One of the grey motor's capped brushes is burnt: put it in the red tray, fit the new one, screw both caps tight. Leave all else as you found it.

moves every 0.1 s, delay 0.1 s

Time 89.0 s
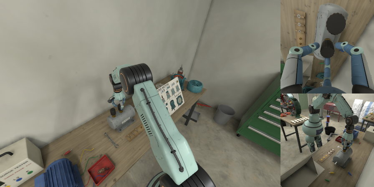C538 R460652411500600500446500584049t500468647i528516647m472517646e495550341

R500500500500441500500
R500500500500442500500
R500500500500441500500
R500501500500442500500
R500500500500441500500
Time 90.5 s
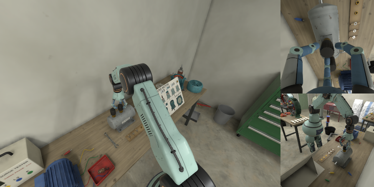C538 R460652411500600500504500400049t500468647i528516647m472516646e494550341

R500500500500501500500t500506500i496497500m504498500
R500500500500502500500
R500500500500503500500t500506500i496497500m504498500
R500500500500503500500t500506500i495498500m504498500
R500500500500503500500t500501500i495498500m504498500
R500500499500506500500t500500499i499500500m501499500
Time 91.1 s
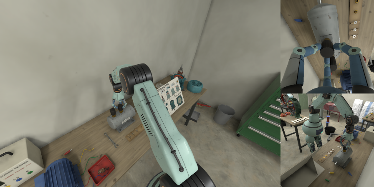C538 R460652411500600500500500400038t500473647i524513647m476514647e495550341

R500500499500516500500t500513495i487492494m513492494
R500500500500529500500t500524489i474485485m525485486
R500500500500542500500t500532483i466481476m533480477
R500500500500552500500
R500500499500556499500i467480477
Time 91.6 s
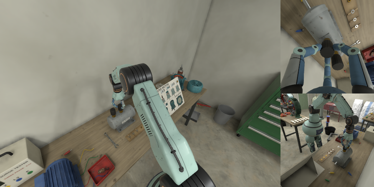C538 R460652411500600500459500409034t500475646i521513646m479513646e495550341

R500499499500556499500t500529484
R500499499500557500500t500529485i468479477
R500499499500557500500
R500500499500557500500
R500500499500557500500
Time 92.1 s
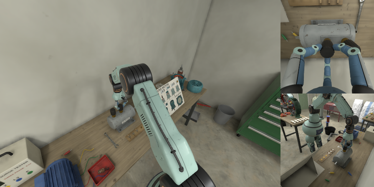C538 R460652411500600500400500491033t500475646i521513646m479513646e494550341

R500499499500556500500
R500499499500556500500
R500500499500556500500
R500500499500557500500
R500499500500557499500
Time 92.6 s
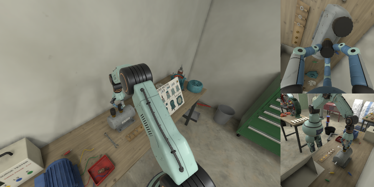C538 R460652411500600500444500583033t500476646i521513646m479513646e494550341

R500499500500556499500
R500499499500557500500
R500499499500557500500
R500500500500556500500i468478477m530479478
R500500500501554500500
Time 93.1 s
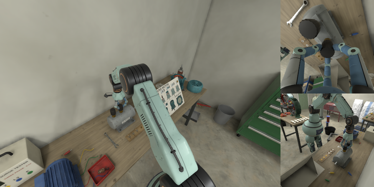C538 R460652411500600500547500588033t500476646i521513646m479513646e494550341

R500499500501545500500
R500499500500531500500
R500499500500517500500i464485477m526473479
Ri463487477m523471480
Ri462489477
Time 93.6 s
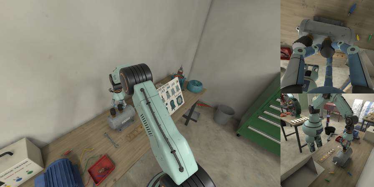C538 R460652411500600500593500537033t500476646i525506646m484518645e494550341

Rm522470479
hold
Ri462489477m523469479
hold
Rt501529485i462490477m522468478
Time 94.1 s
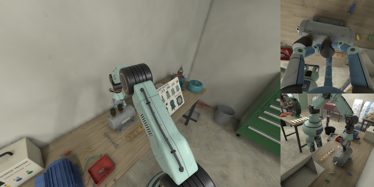C538 R460652411500600500593500537033t500476646i524508646m483517645e494550341

hold
R500499499
hold
Rt501529485i464489477m524468477
R500499499500506500500
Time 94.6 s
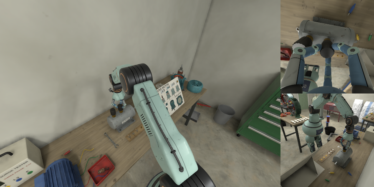C538 R460652411500600500593500537033t500476646i522510646m480515646e495550341

R500499499500514500500
R500499498500514500500
R500499499500508500500t501529485i463491478m524467477
Rt501529485i462493478m523465476
hold
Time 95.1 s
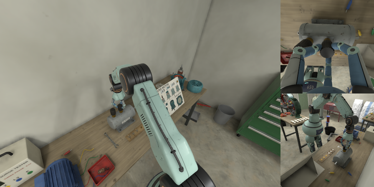C538 R460652411500600500597500524033t500476646i523508646m481516646e494550341

hold
R500499499500511500500t501529485i462495478m522464476
R500499499500518500500
R500499499500514500500
Rt501528485i459496477
Rt501525486i458494476m526491485
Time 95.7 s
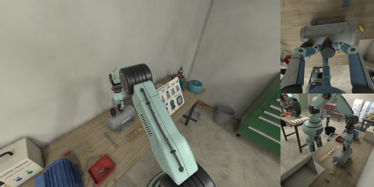C538 R459652411499600500599501510031t500479646i524509646m477496642e495550341

R507499496499502499500i468481477m517513498
hold
Rt500516492i476485485m512508499
Rt500506497i490496496m503502499
Rt500499500i500503500m499500500
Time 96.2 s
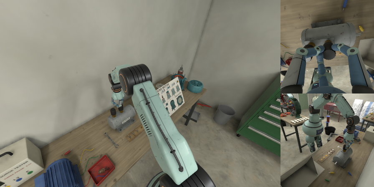C538 R459652411499600501600501508024t500483644i520510646m490483632e495551341

Rt500498499i501504500m497502501
Rt500498499i502505500m494503502
Rt500492500i505507500m483518511
Rt500490500i505507499m478528514
Rt500490501i504504500m477538515
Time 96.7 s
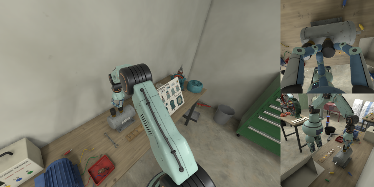C538 R459651411500600500600500507034t500475645i526515647m486485632e494550341

Rt500496501i501500500m479538511
Rt500500501i499498500m494517503
Rm504499500
Rm508492499
Rm507493499
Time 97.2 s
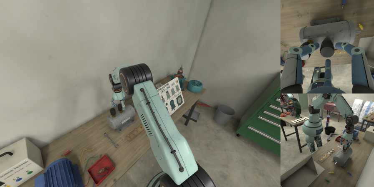C538 R460652411500600500600500507056t500467646i529517646m465523647e494550341

Rm504497500
hold
hold
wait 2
R500501500
hold
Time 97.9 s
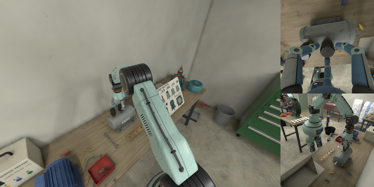C538 R460652411500600500600500507049t500468646i528517646m472516647e494550341

hold
hold
R500500500500499500500
R500500500500498500500
R500500500500497500500
R500500500500494500500
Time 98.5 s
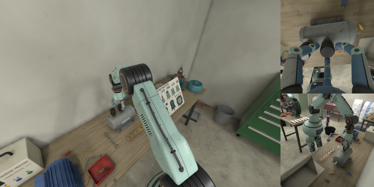C538 R460652411500600500600500509049t500468646i528517646m472516647e494550341

R500500500500483500500
R500500500500469500500
R500500500500456500500
R500500500500446500500
R500500500499443500500
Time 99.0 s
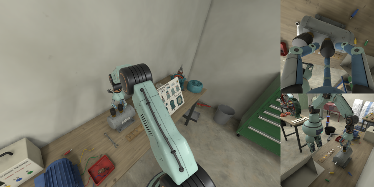C538 R460652411500600500580500560049t500468646i528517646m472516647e494550341

R500500500499444500500
R500500500500455501500
R500500500500469501500
R500500500500484500500
hold
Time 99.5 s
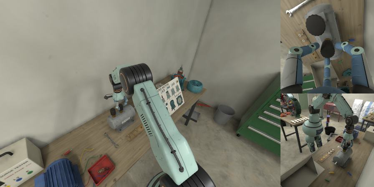C538 R460652411500600500512500599049t500468646i528517646m472516647e494550341

hold
Rt500505500i496498500m505497500
hold
Rt500505500i497498500m505497500
Rt500504500i497497500m505497500
